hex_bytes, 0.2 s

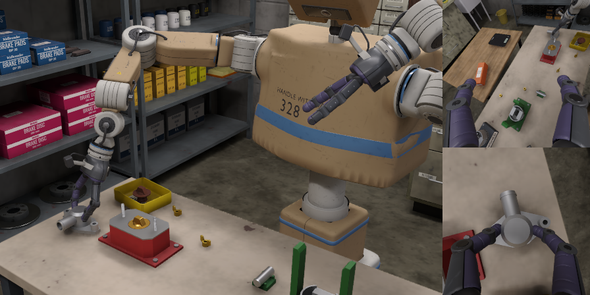R -351 682 1169, -33 91 -25, -60 0 80, 43, tips 0 -29 145, 0 31 146. L 161 307 873, -78 62 -5, 10 20 98, 126, tips 0 75 146, 0 -74 147. Base. Camera 1526, 0 40 92, 100 -1 0

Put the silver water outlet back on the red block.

8587BE6EF800800800C62800800800800800800803800804800800800000800800800800800800800800800
